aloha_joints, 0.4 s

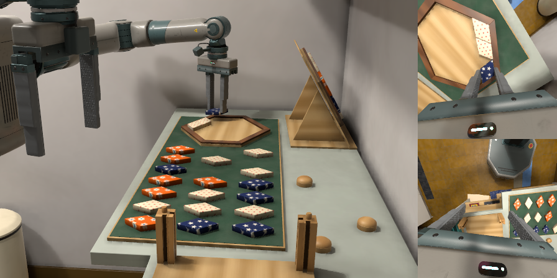R joints 120 46 -92 117 -62 98 -107, 474 -216 264, 0 0 -100, 0 100 0, 128. L joints 108 99 -101 99 -91 96 -106, 375 698 60, 0 -1 -100, -96 28 0, 40. Torso joints 586. Base. Camera 940 -812 500, -35 88 -32, 93 37 0
[1.876, 1.729, -1.767, 1.730, -1.595, 1.679, -1.846, 0.31, 2.095, 0.807, -1.598, 2.050, -1.083, 1.710, -1.868, 1.00, 0.586, 0.000, 0.000, 0.000]

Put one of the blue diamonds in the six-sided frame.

[1.871, 1.734, -1.761, 1.712, -1.602, 1.678, -1.860, 0.23, 2.095, 0.807, -1.598, 2.050, -1.083, 1.710, -1.868, 1.00, 0.586, 0.000, 0.000, 0.000]
